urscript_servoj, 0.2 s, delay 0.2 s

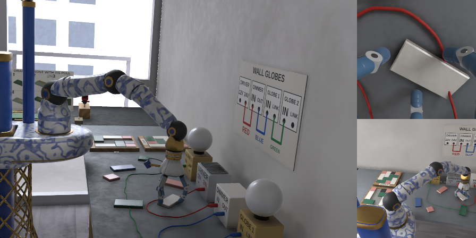R joints 43 68 -5 53 -1 59 -89, 477 -460 26, -7 -6 -100, 72 69 -9, 75, tips 0 -45 147, 39 23 147, -39 23 147. Torso joints 581. Base. Camera 114 -1829 638, 26 94 -22, 97 -25 8
servoj([0.7573, 1.1891, -0.0899, 0.9282, -0.0120, 1.0305, -1.5482])
rq_move(121)
set_thumb([0.000, -0.045, 0.147])
set_index([0.039, 0.023, 0.147])
set_middle([-0.039, 0.023, 0.147])
set_torso([0.581])
set_base([0.000, 0.000, 0.0000])

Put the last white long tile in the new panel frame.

servoj([0.7570, 1.1921, -0.0893, 0.9234, -0.0116, 1.0313, -1.5474])
rq_move(141)
set_index([0.032, 0.018, 0.148])
set_middle([-0.032, 0.018, 0.148])
